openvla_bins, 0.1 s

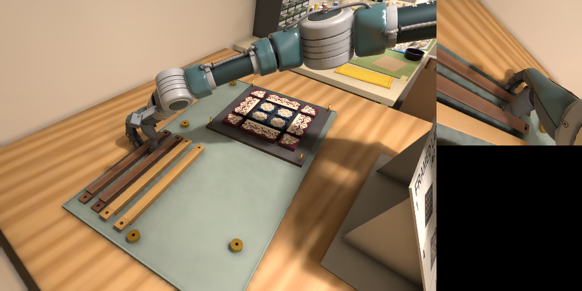R -197 -1 740, -4 75 66, -85 -37 37, 31, tips 15 23 124, 24 69 125, 6 70 125, -10 40 66, -21 39 60. Base. Camera 522, 3 -75 -66

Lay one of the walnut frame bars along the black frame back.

128 128 128 128 128 128 47 128 132 127 128 126 128 128 126 127 128 128 127 128 128 127 128 128 128
